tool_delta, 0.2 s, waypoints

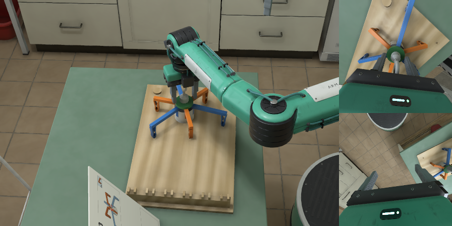R 293 914 1341, 0 100 0, -42 0 -91, 110. L 12 1090 1109, 0 100 -1, 96 0 28, 54. Camera 2032, -2 72 69, 100 3 0

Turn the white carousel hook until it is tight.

R500500500 L500500500500500500460
